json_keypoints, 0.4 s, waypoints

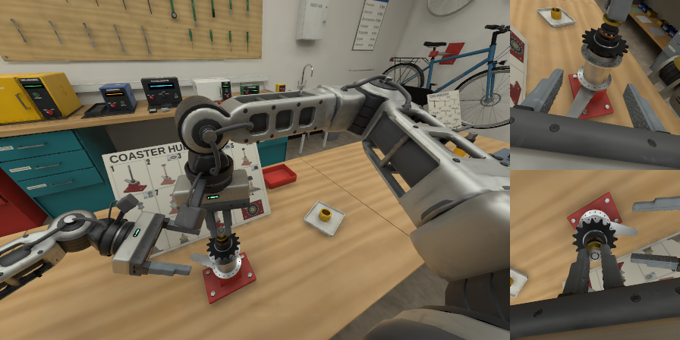R 337 -77 193, 0 0 -100, 30 96 0, 16. L 373 -11 124, -37 -85 -37, -92 40 0, 80. Base. Camera 119 -40 474, 74 -38 -56, -45 -89 0
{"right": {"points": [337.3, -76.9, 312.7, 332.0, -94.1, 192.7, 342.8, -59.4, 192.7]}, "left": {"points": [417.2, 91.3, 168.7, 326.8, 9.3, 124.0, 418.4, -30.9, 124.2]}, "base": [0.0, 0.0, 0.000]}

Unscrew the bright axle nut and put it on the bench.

{"right": {"points": [337.2, -77.0, 315.7, 342.9, -85.9, 195.8, 331.1, -69.2, 195.7]}, "left": {"points": [417.0, 91.2, 168.8, 326.6, 9.2, 124.1, 418.2, -31.0, 124.4]}, "base": [-0.2, 0.0, 0.000]}
